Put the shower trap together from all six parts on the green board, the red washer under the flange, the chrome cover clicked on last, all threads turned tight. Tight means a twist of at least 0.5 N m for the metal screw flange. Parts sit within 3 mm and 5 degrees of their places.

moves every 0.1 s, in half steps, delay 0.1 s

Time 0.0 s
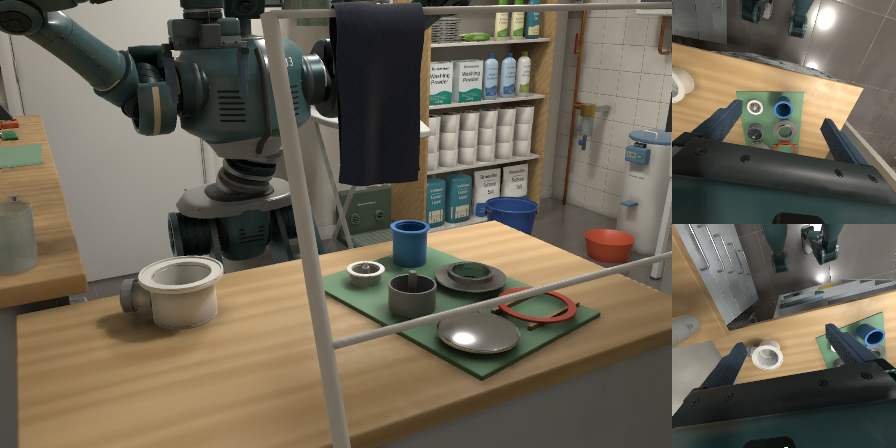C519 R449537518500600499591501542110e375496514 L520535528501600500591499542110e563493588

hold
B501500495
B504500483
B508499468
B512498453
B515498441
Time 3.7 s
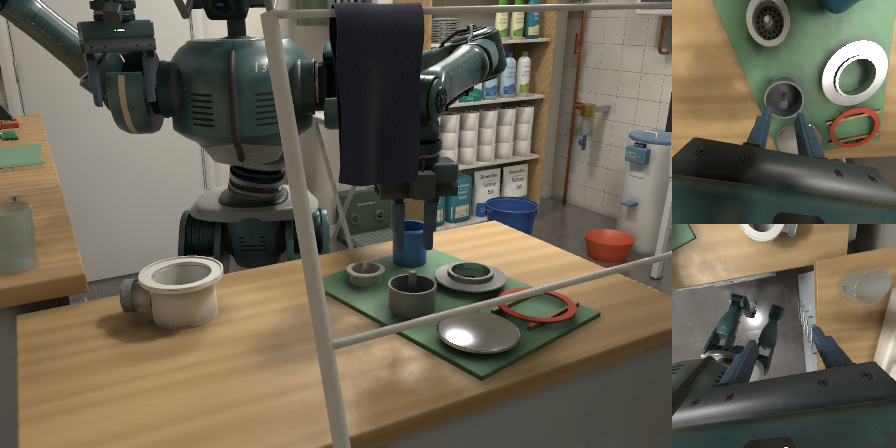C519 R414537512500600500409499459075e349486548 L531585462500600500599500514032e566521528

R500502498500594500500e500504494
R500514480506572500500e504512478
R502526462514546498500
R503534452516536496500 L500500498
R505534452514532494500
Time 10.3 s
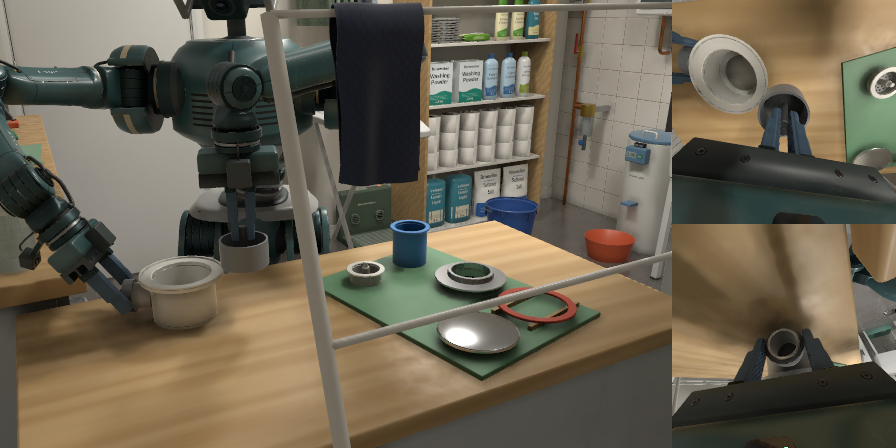C519 R424605463558581503495500600050e352528516 L466580463501600500599499514011e525516507

L406492503498500502497
L422494503498500500497
L454496501500500500497
L484498500500500500497
L500500500500500500497
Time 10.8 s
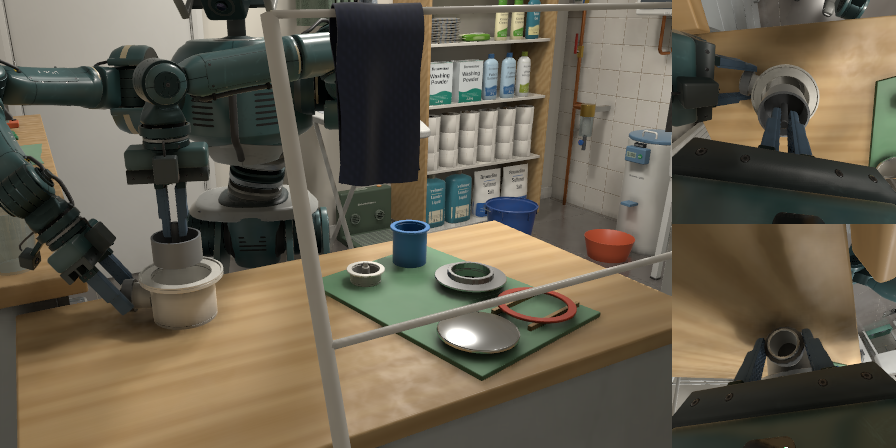C519 R424605463558581503495500600050e352528516 L443578464500600500599499514011e505518506

L502500500500500500497
L502502500500500502497
L506508500500500502497
L510516502500500500497
L508528502500500500497
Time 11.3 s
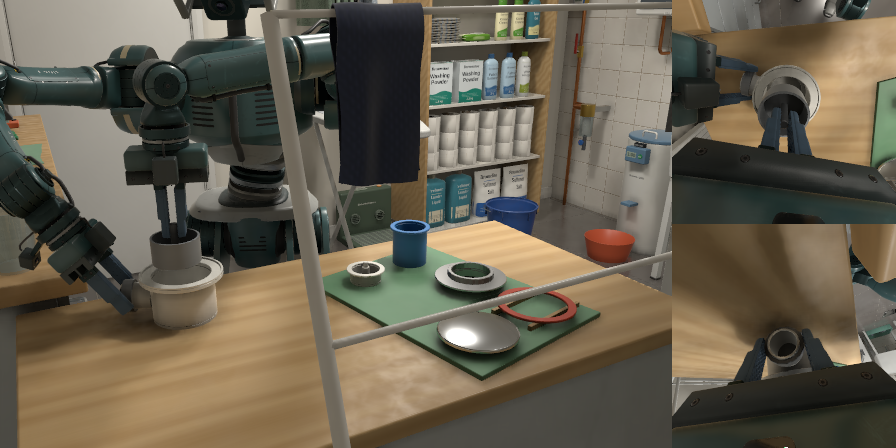C519 R424605463558581503495500600050e352528516 L444579464500600500599500514011e506518505

L502540502500500500497
L500548500500500500497
L500552500500500500497e496518496
L500554500500500500497
L500550500500500500497
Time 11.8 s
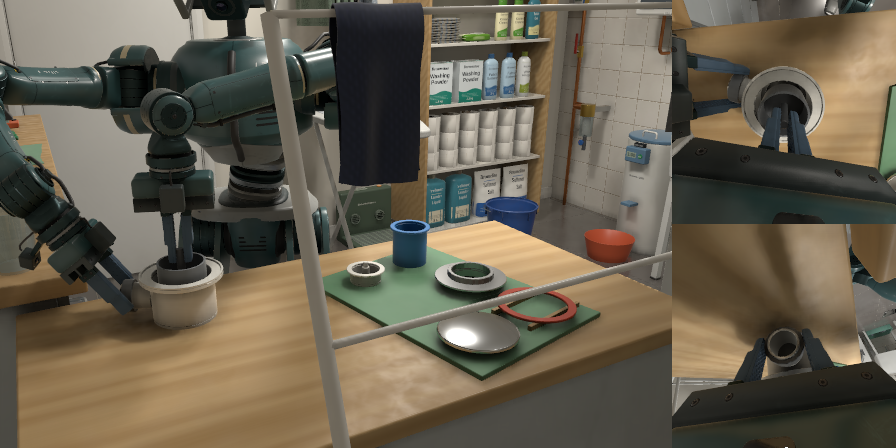C519 R424605463558581503495500600050e352528516 L445590464500600500599500514011e507522504

L500544500500500500497
L500532500498500500497
L500518502498500500497
L500506500500500500497
hold
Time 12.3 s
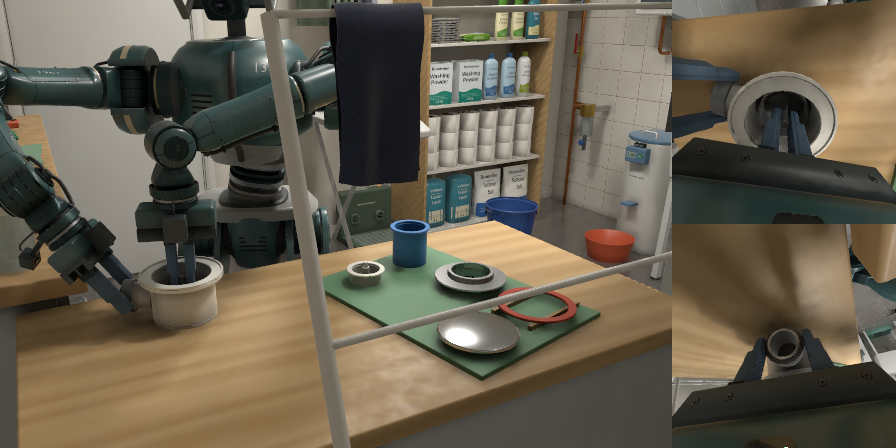C519 R424605463558581503495500600050e352528516 L444600464500600500599500514011e506527503

L502504500500500500504
hold
hold
L502504500500500500521
hold
hold
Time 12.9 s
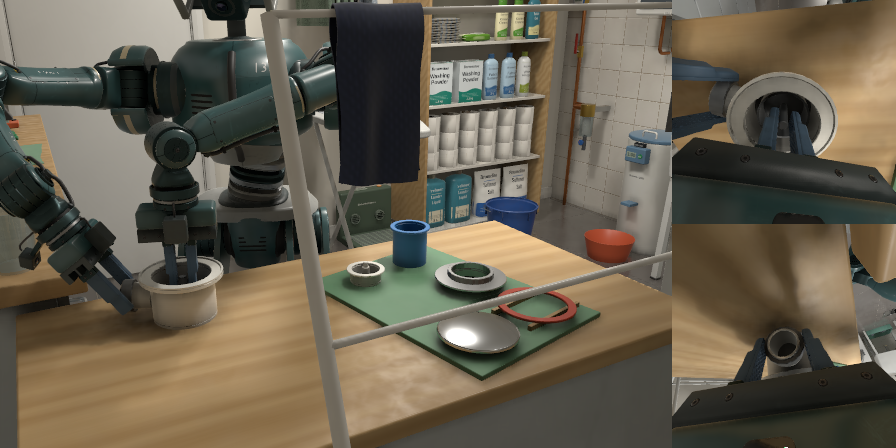C519 R424605463558581503495500600050e352528516 L445600464500600500599500514021e506527503

hold
L500494498
L500472498
L502446500
L518430502500498500500
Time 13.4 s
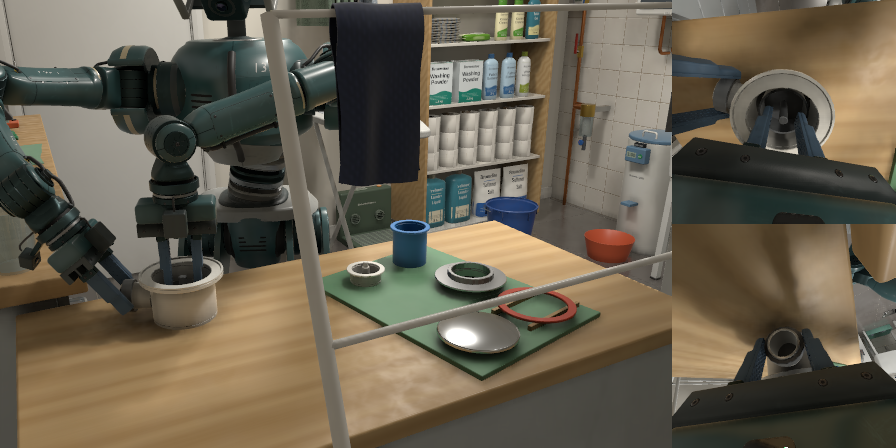C519 R424605463558581503495500600050e352528516 L445596464500600500599500514032e507526503

L540428502500494500500
L570454499500488500500
L592486499502486500500
L606504499502486500500e588486515
L606510501500486500500
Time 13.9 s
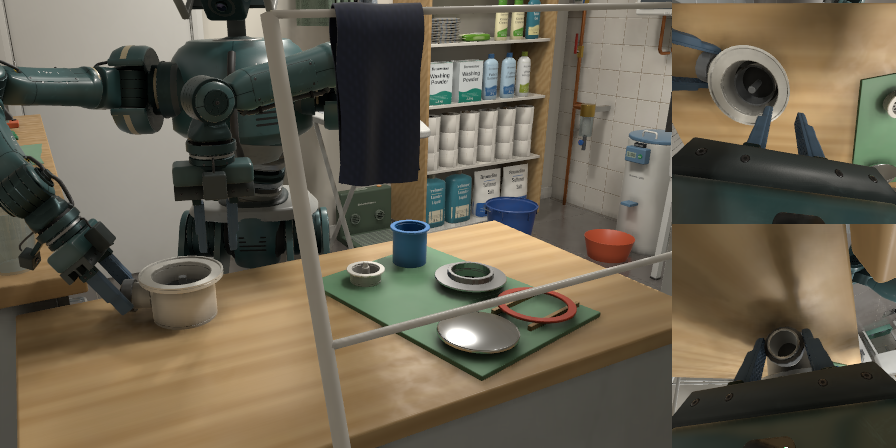C519 R424605463558581503495500600050e352528516 L462584464500600500597500523032e521518506

L606510501500484498500
L606512501502484498500
L604512501502486500500
L604512501500486500500
L604510499500484500500e566502537
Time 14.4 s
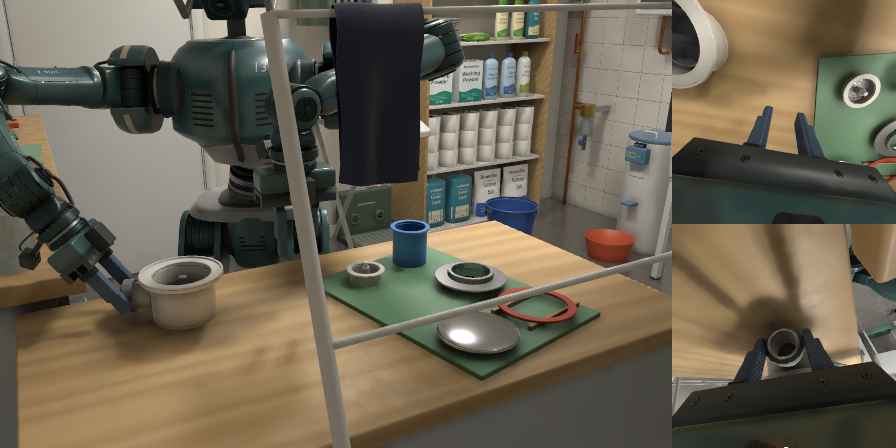C519 R424605463558581503495500600050e352528516 L491587465500600500593500536032e544518513

L606510499500484500500
L606510499500486498500
L606512499500486498500
L604512499500486500500
L604512501500484500500e544510539
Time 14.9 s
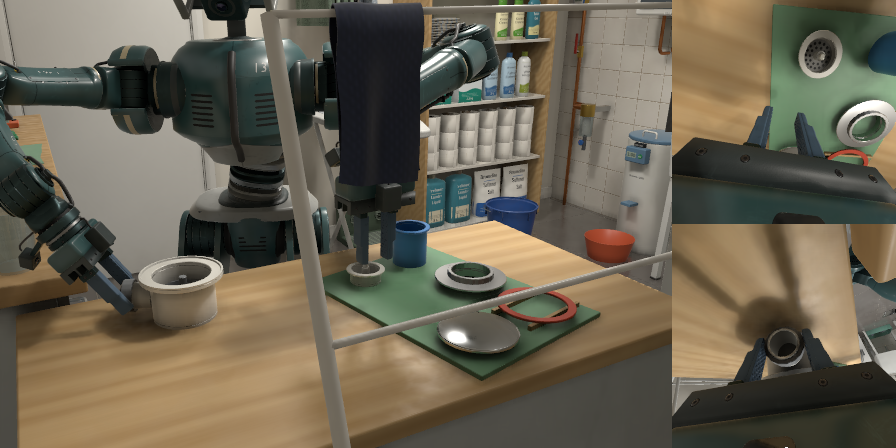C519 R424605463558581503495500600050e352528516 L520591465500600500587500549032e561520524

L604510501500484498500
L606510499500486498500
L606512499500486500500
L606512501500484500500
L606510501500484498500
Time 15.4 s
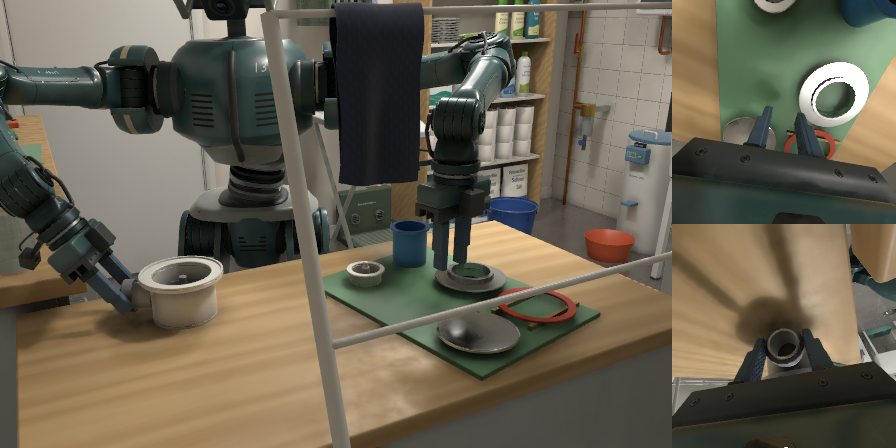C519 R424605463558581503495500600050e352528516 L548594465500600500579500561032e572524534

L604510499500486498500e516510522
L604512499500486500500e510506512
L604512499500486500500
L592510499500488498500
L578508499500488498500
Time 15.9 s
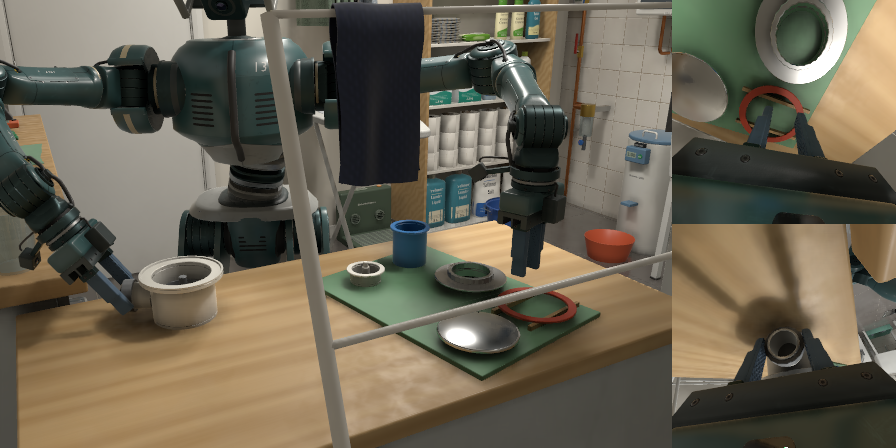C519 R424605463558581503495500600050e352528516 L574596466499600500571500571032e576528539

L546504499
L514500500
hold
hold
L500524506500500500496
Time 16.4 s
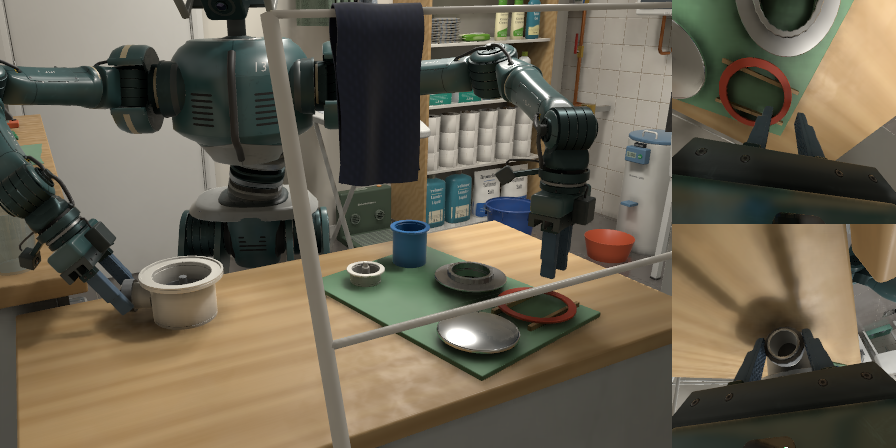C519 R424605463558581503495500600050e352528516 L585597466500600500567500574032e576529539

L500546510
L500548508
L500534504
L500518502
L500506500
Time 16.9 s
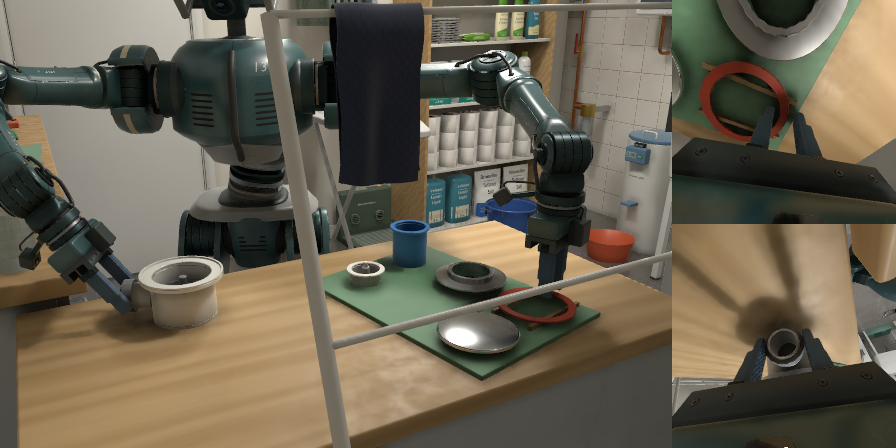C519 R424605463558581503495500600050e352528516 L585607468500600500567500574028e577533540

hold
hold
L500500500500500500494
hold
hold
L500500500500500500494
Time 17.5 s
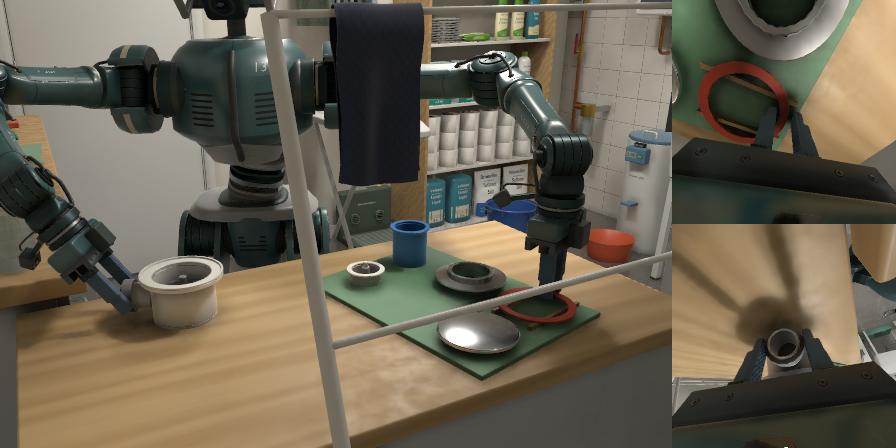C519 R424605463558581503495500600050e352528516 L585607468500600500567500574022e577533540

hold
L500500500500500500494
hold
L500500500500500500497
hold
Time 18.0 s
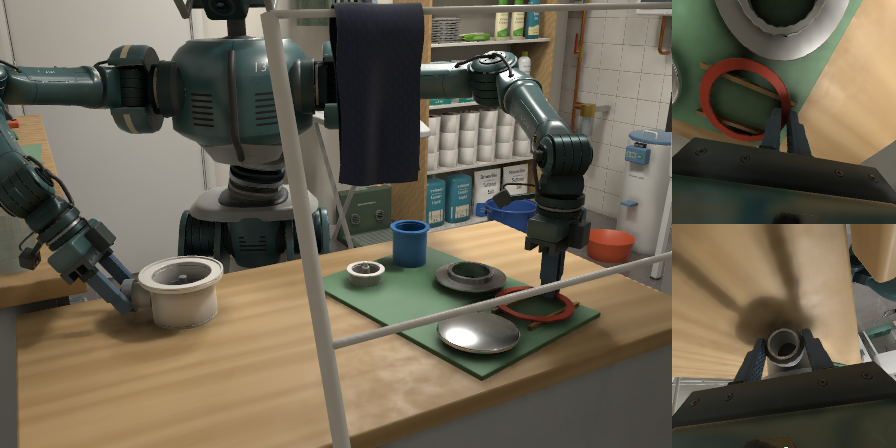C519 R424605463558581503495500600050e352528516 L585607468500600500567500574009e577533540

hold
L500486500500500500497
L498460500
L494432500
L486412500
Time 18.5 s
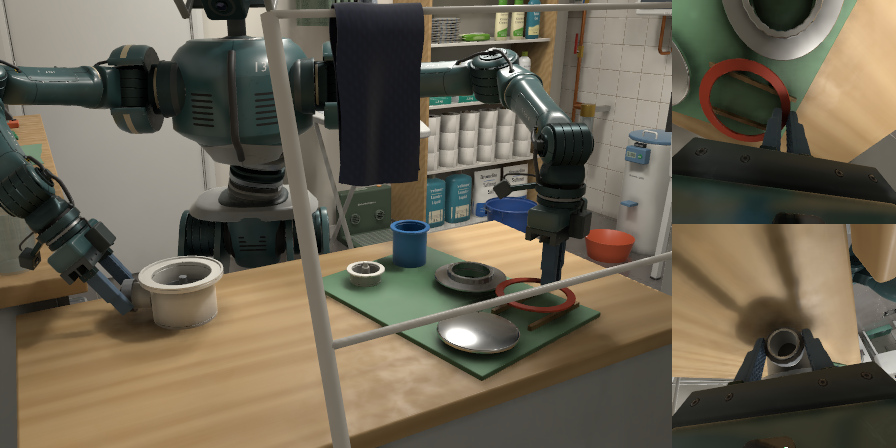C519 R424605463558581503495500600050e352528516 L585601468500600500567500574009e577532540

L470408502e500464510
L452412503e496460508
L432426505
L416442505
L404456505
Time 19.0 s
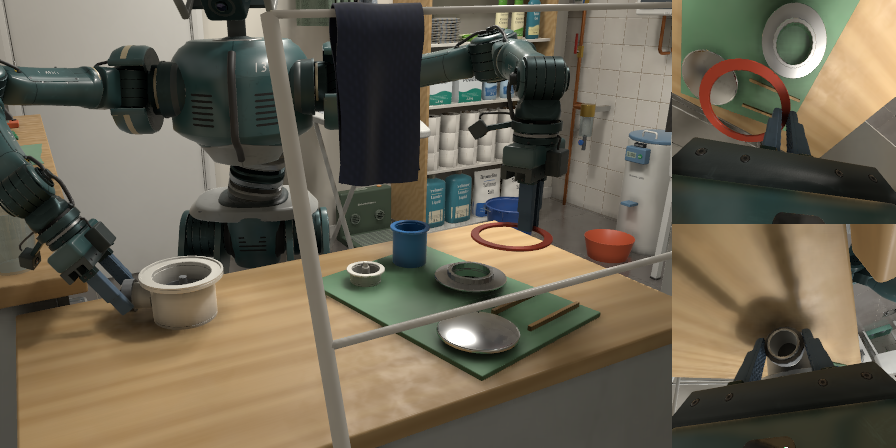C519 R424605463558582503495500600050e352528516 L572578468500600500567500574009e577523543

L400472505
L396486507
L394494507e480480478
L392502505e476482472
L394508505e472484468
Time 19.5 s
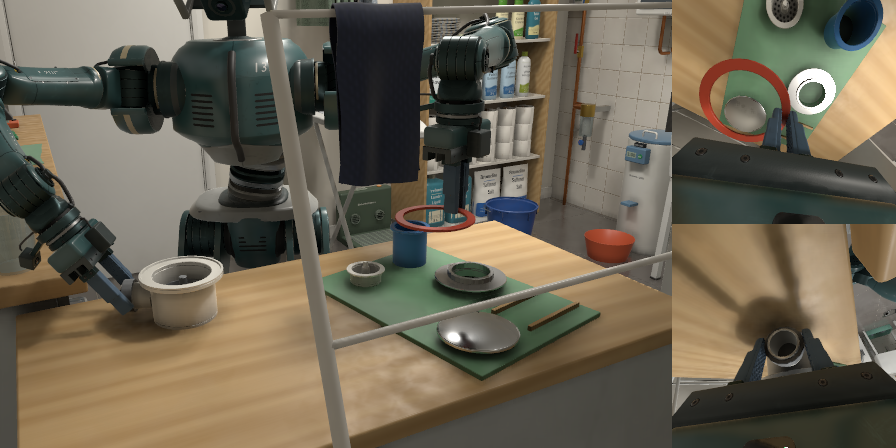C519 R424605463558581503495500600050e352528516 L544573469501600500567500574009e573518540

L394514507e468486464
L396516507e464488462
L394516507e460492458
L396516505500500502500e453490457
L398518505e447490457
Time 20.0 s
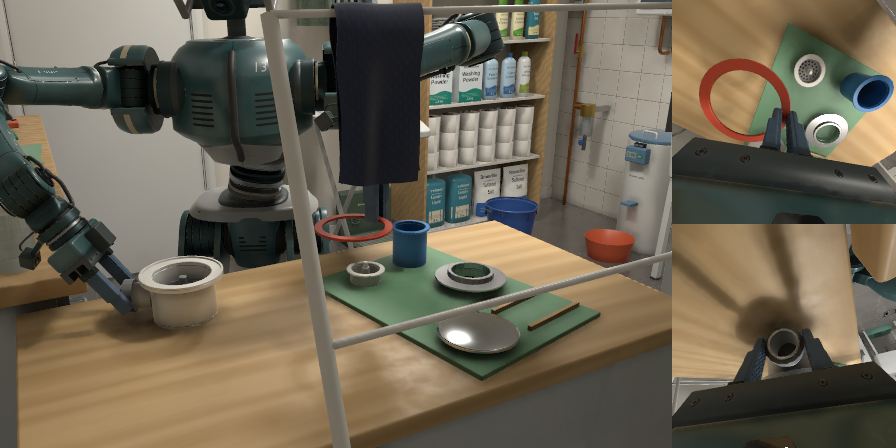C519 R424605463558582503495500600050e352528516 L518576471501600500567500574009e564514529

L396518507e442492457
L396518507e438496457
L396516505e434500457
L396516505500500502500e428500459
L398518505e424500463
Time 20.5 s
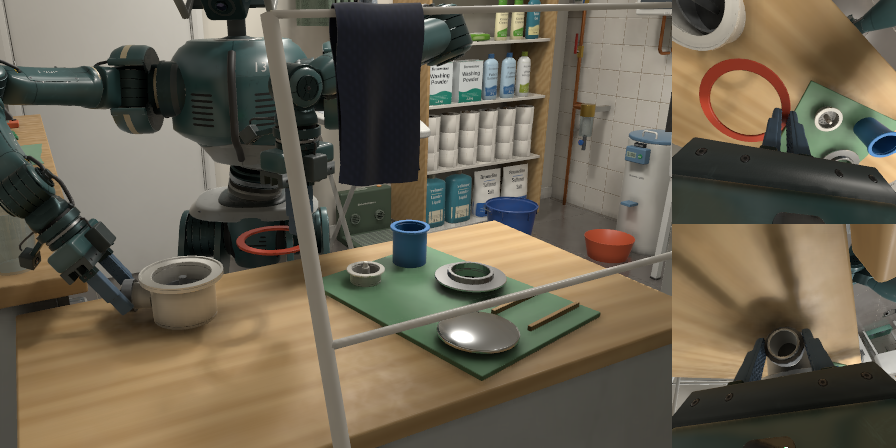C519 R424605463558582503495500600050e352528516 L489581472501600500567500574009e547512517

L398516505
L398516507
L404516507
L414516505
L436510503500500500500
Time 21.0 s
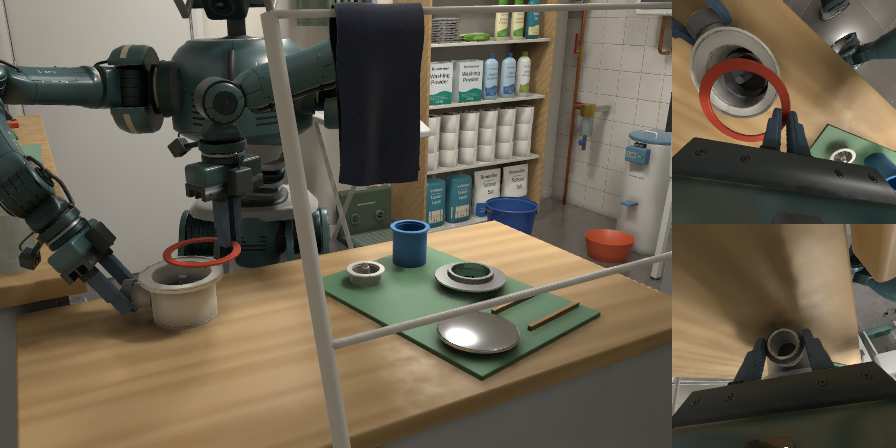C519 R424605463558582503495500600050e352528516 L461586473500600500567500574009e526514508

L472504502
hold
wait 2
L500500498
L500502498
L500512496
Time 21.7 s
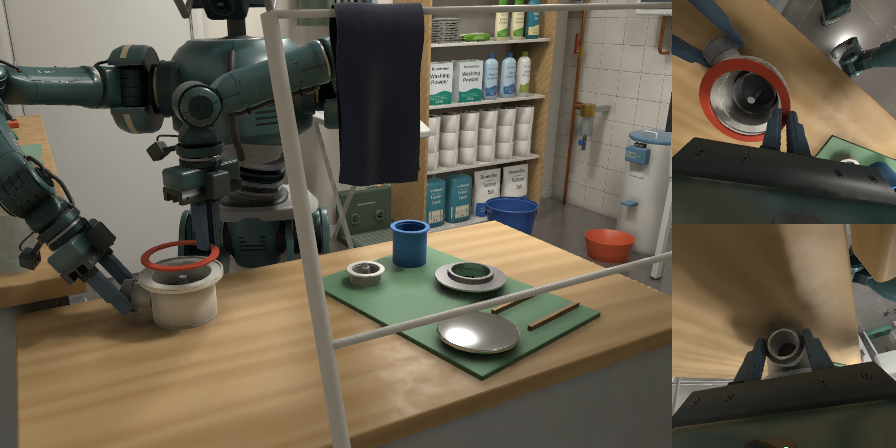C519 R424605463558582503495500600050e352528516 L453587474500600500567500574009e518515506

L502524494
L502528496
L500526500
L500516500
hold
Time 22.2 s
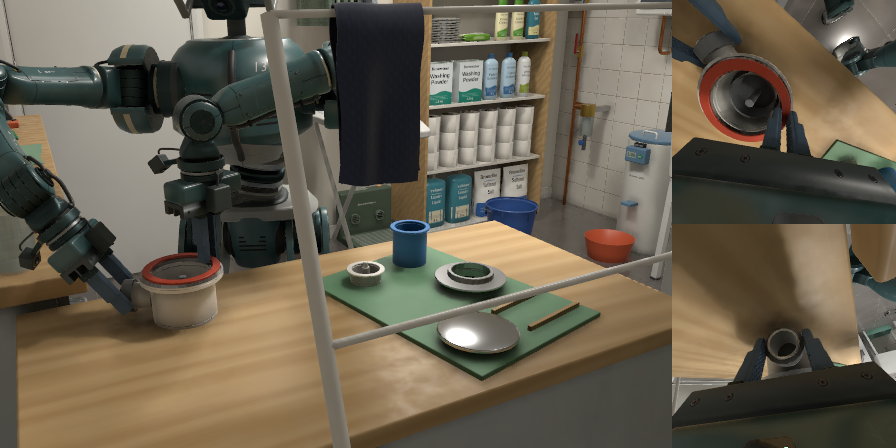C519 R424605463558582503495500600050e352528516 L453592473500600500567500574009e518518505

hold
L500506500500500500540
L500506500500500500540
L502506502502500500540
L504506502502500500540
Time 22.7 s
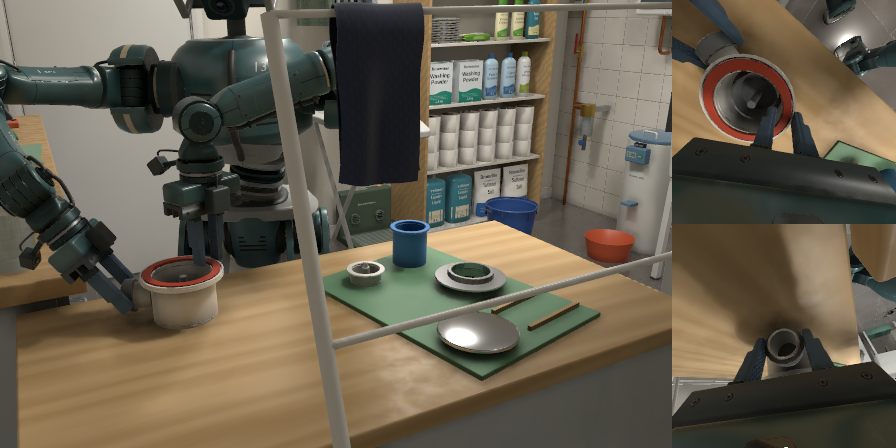C519 R424605463558581503494500600050e352528516 L453593472500600499567500574027e518518505

L502502500500500500540e500494502
L500498500500500500540
L498498500500500500540
hold
L500500500
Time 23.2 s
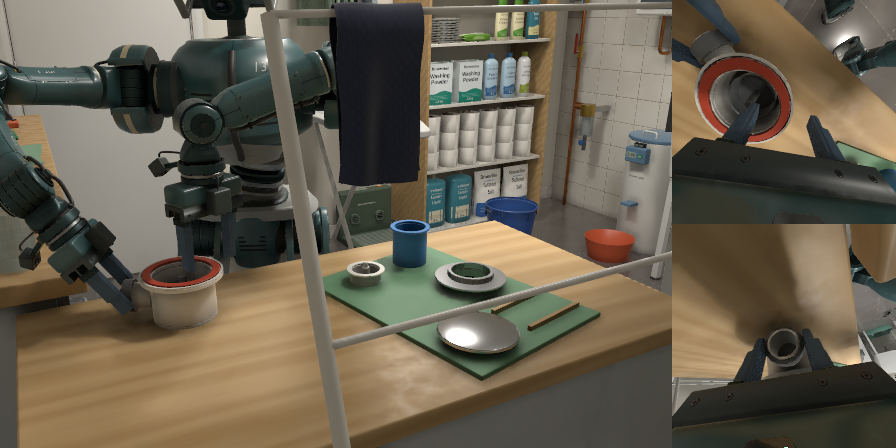C519 R424605463558581503495500600050e352528516 L453593473500600500567500574072e518518506

hold
hold
hold
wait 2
L502484500500498500500
L508460500
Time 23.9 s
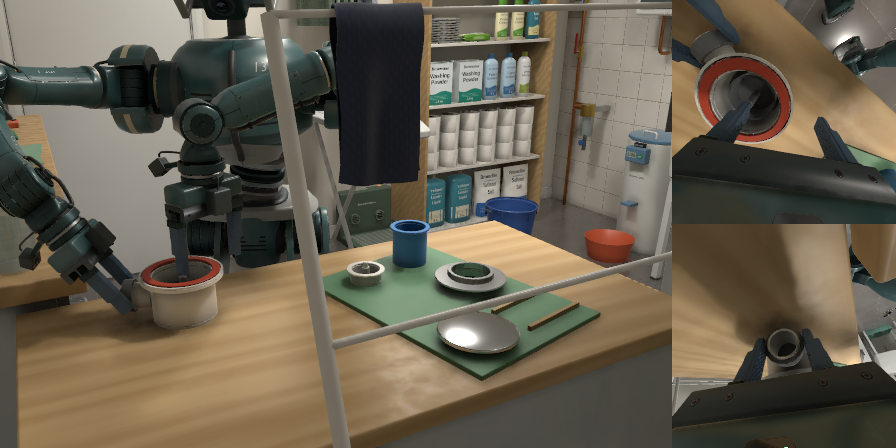C519 R424605463558581503495500600050e352528516 L453593473500600500567500574090e518518506

L530448502500492500500
L566458505500482500500
L592476507500476500500
L604494507502474500500e588484531
L608504507502474500500
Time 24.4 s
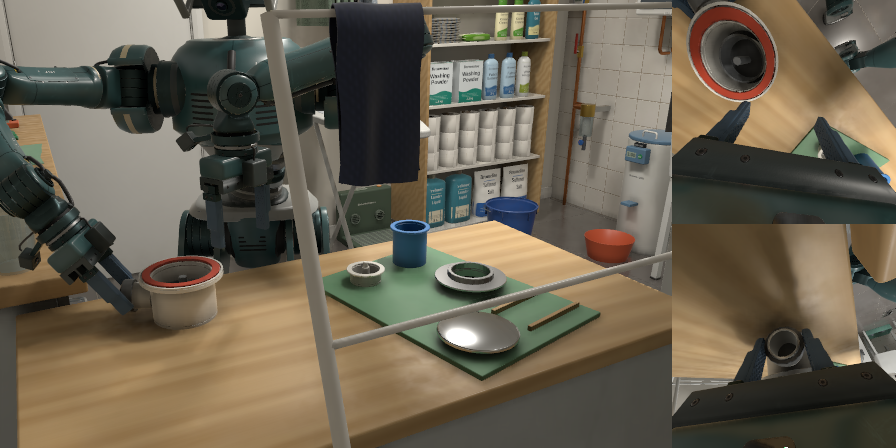C519 R424605463558581503495500600050e352528516 L466583474500600500557500582090e530512510

L608506507500474500500
L608506507500474500500
L608506507500472500500
L608506507502472498500e571504549
L608506507502474498500e565506551
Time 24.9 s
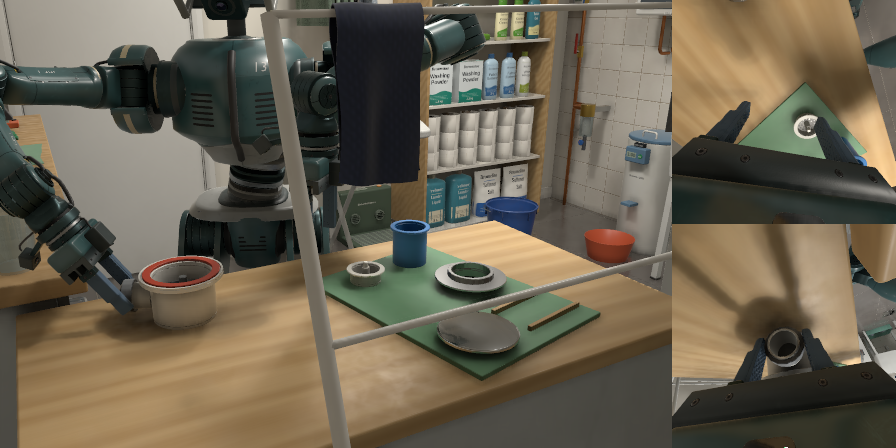C519 R424605463558581503495500600050e352528516 L499585476499600500533500595090e554512521

L608506507500474500500e565512555
L608506505500474500500
L606506505500474500500
L608506507500474498500e555538555
L608506507500474498500
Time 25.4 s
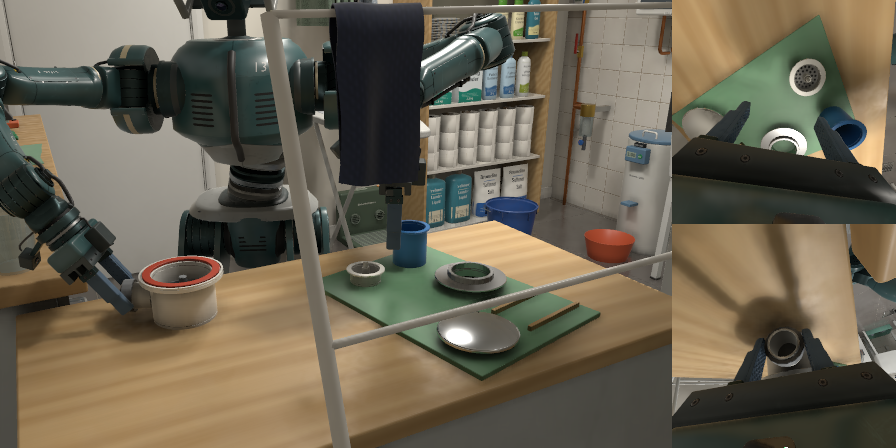C519 R424605463558581503495500600050e352528516 L528586478499600500508500600090e571516536

L608506505500472498500
L600504505500474500500e533532548
L590504505500478500500e524530538
L566504503500484498500
L528502502
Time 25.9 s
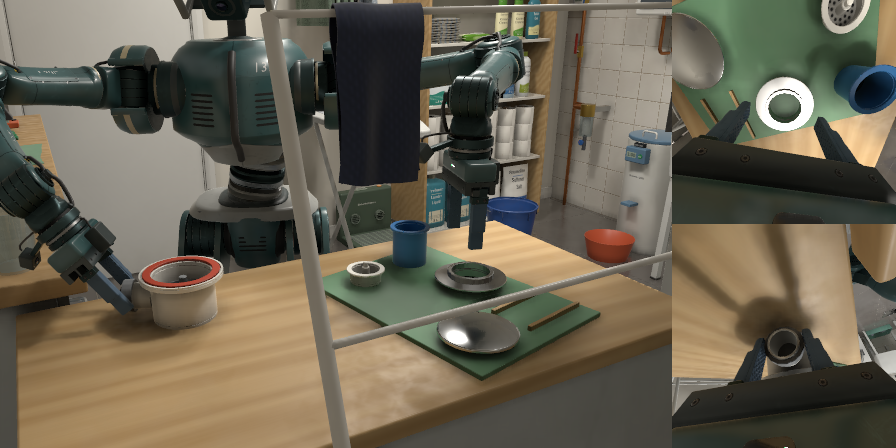C519 R424605463558581503495500600050e352528516 L555588481499600500485500599090e581526550

L506500500
hold
hold
L500528506
L502554512
L502562510
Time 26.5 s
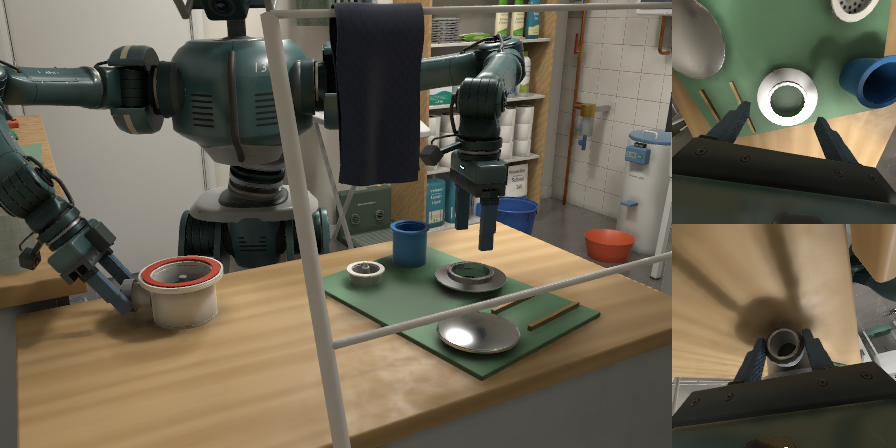C519 R424605463558581503495500600050e352528516 L557590481500600500483500599090e582527552

L500554504
L500544502
L500532500
L500518500
hold
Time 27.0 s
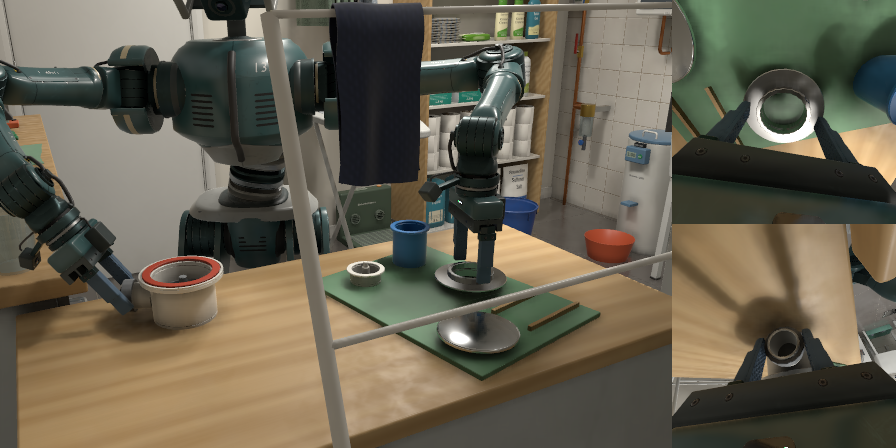C519 R424605463558581503495500600050e352528516 L557604482500600500483500599090e582531551

hold
hold
R500500500500500500490 L500498498500500500460
L500500498500500500460
L500500500500500500460
L500500500500500500460
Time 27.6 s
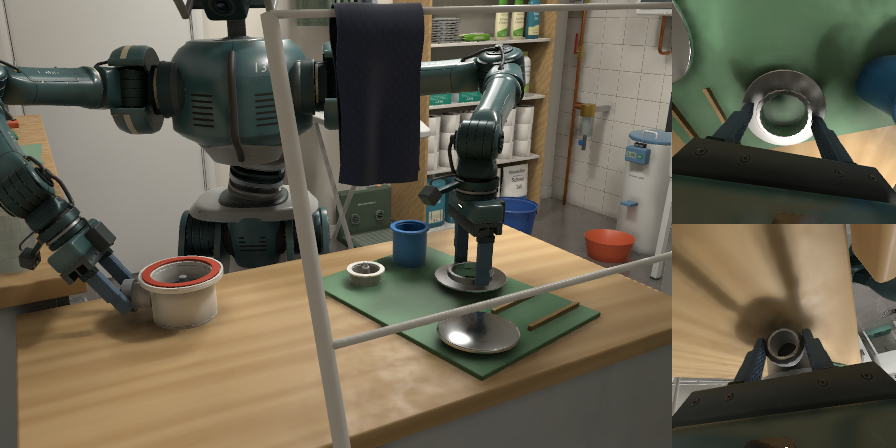C519 R424605463558581503495500600050e352528516 L557604482500600500483500599077e582531551

L500500500500500500490
L500500500500500500490
L498486500500500500490
L496460500500498500500
L484442498500490500500
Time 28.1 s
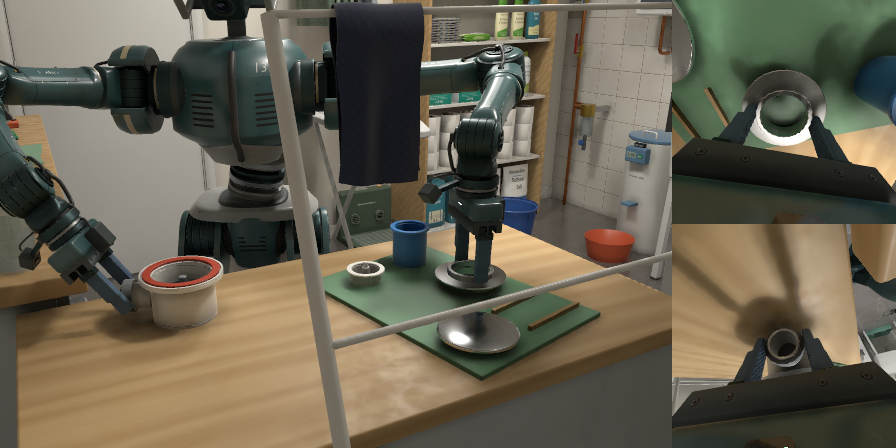C519 R424605463558581503495500600050e352528516 L557602482500600500483500599073e582531551

L468440496500476500500e492474490
L452450493502468500500
L438464491502464502500
L430480491500464502500
L428488489500464500500
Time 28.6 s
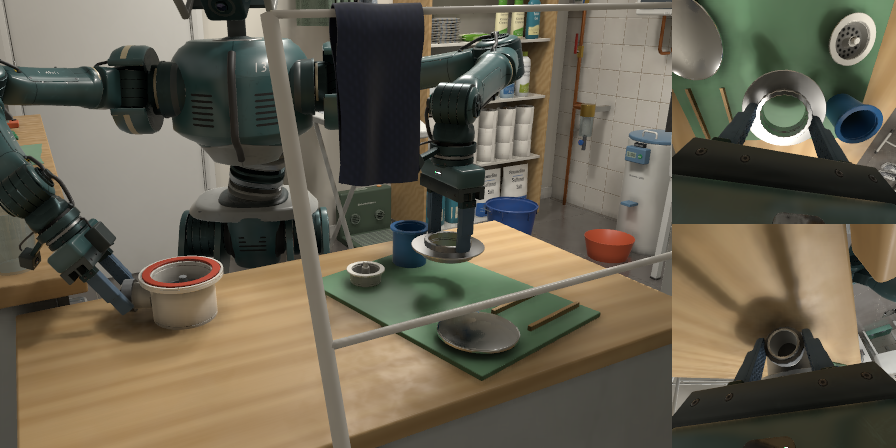C519 R424605463558581503495500600050e352528516 L545590481500600500459500591073e580525547

L426492489500464500500
L426494489500464500500
L426492489500464500500
L428492489500464502500e462474458
L428494489500462502500e460478458
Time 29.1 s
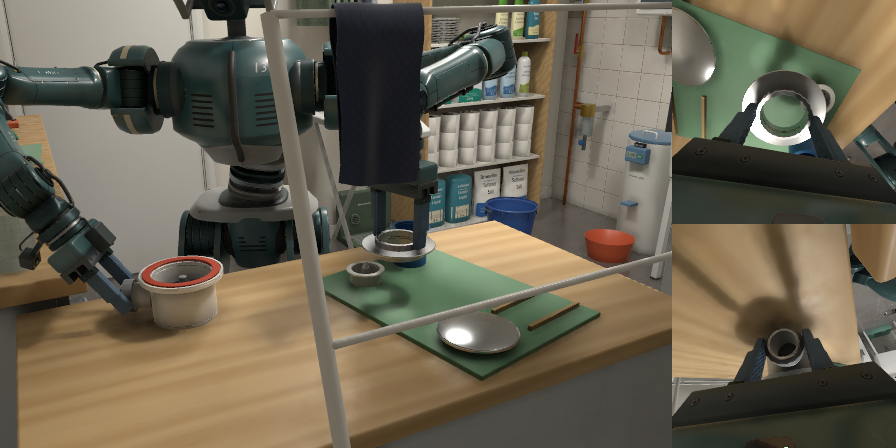C519 R424605463558581503495500600050e352528516 L525587477500600500431500572073e572521536

L428492489500462500500e458482458
L428494491500464500500e456484461
L428494489500464500500
L426494489500464500500
L426492489500464500500
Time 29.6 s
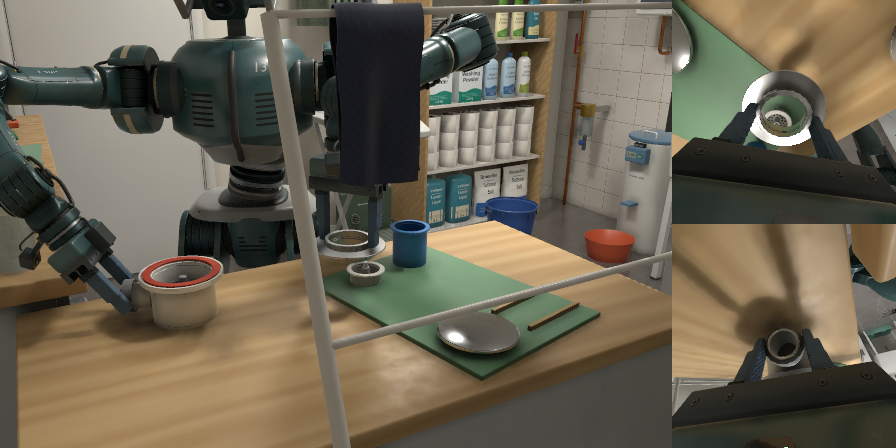C519 R424605463558582503495500600050e352528516 L505586474500600500410500544073e560516525

L428492489500464502500
L428492489500464502500
L428494489500464500500
L426494489500464500500
L426494489500464500500e434486477
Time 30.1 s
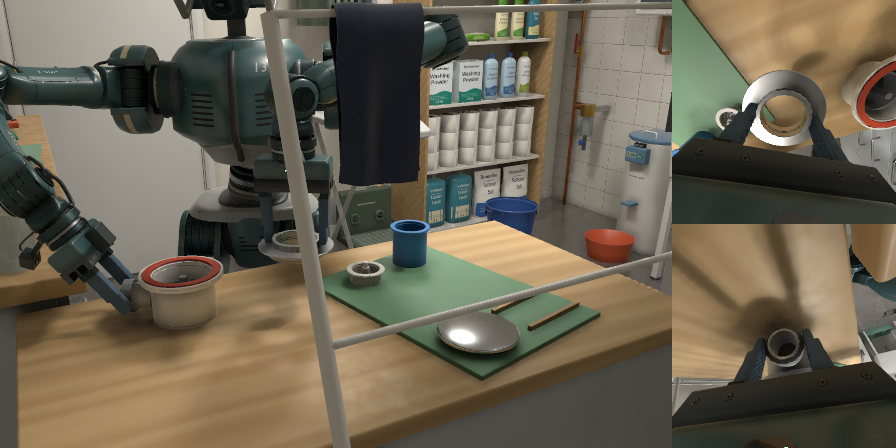C519 R424605463558581503495500600050e352528516 L485585471500600500401500511073e545513516

L426492489500462500500
L428492489500464500500
L428494489500464500500
L428494489500464500500
L428492489500466500500
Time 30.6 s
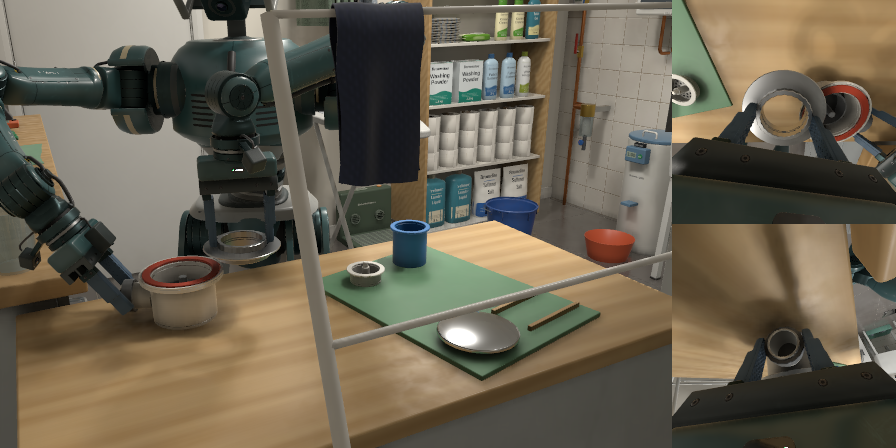C519 R424605463558581503495500600050e352528516 L465583467501600500403501476073e527511509

L444494493500474502500
L476498496498488502500
hold
L502498500500500500500
hold
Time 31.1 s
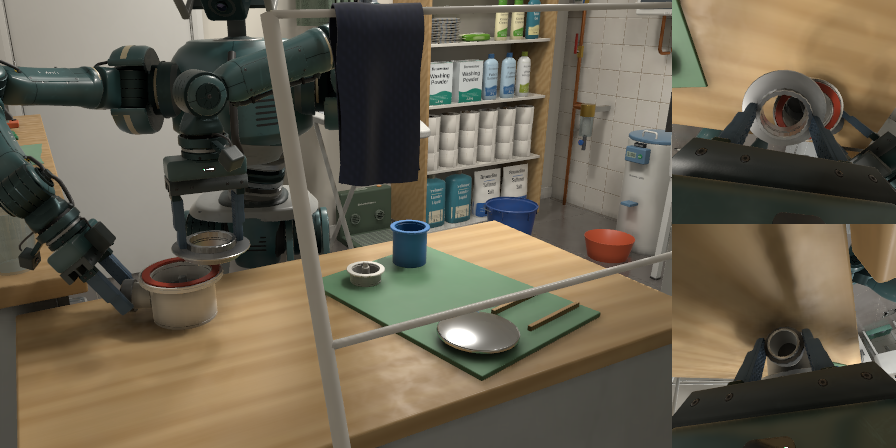C519 R424605463558581503495500600050e352528516 L456582466500600500408500461073e516511508

hold
L478500496
L458504492
L452506493
L460506494
L470510494
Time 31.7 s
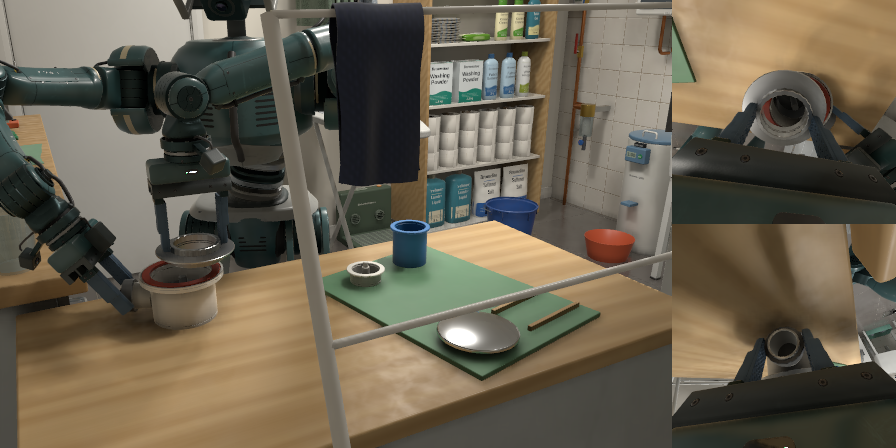C519 R424605463558581503495500600050e352528516 L449583465500600500408500461073e509514507

L482516496
L492522498
L498522500
L500520500
L502516500
